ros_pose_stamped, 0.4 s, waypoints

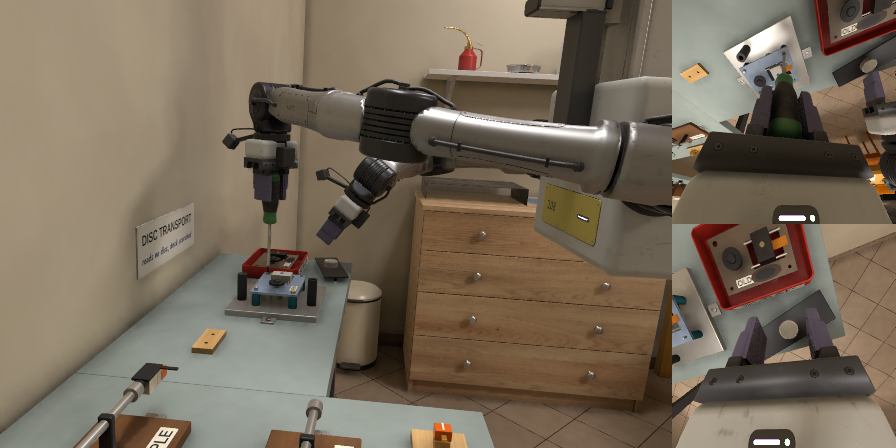R 492 -309 93, 55 -13 -82, -23 -97 0, 50. L 607 -140 204, 0 0 -100, -60 -80 0, 29. Base. Camera 461 836 350, 1 -98 -20, -100 -3 5
right_pose: {position: {x: 0.4924, y: -0.3093, z: 0.0932}, orientation: {x: 0.948, y: -0.110, z: 0.296, w: 0.036}}
right_gripper: {position: 0.0504}
left_pose: {position: {x: 0.6066, y: -0.1398, z: 0.2038}, orientation: {x: -0.948, y: 0.319, z: -0.002, w: 0.000}}
left_gripper: {position: 0.0290}
base: {forward: 0.0000, left: 0.0000, turn_left: 0.000}

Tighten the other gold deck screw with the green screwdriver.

right_pose: {position: {x: 0.4916, y: -0.3086, z: 0.0935}, orientation: {x: 0.948, y: -0.114, z: 0.296, w: 0.034}}
left_pose: {position: {x: 0.6058, y: -0.1400, z: 0.2061}, orientation: {x: -0.996, y: 0.085, z: -0.004, w: 0.003}}
left_gripper: {position: 0.0004}
base: {forward: 0.0000, left: 0.0001, turn_left: 0.000}
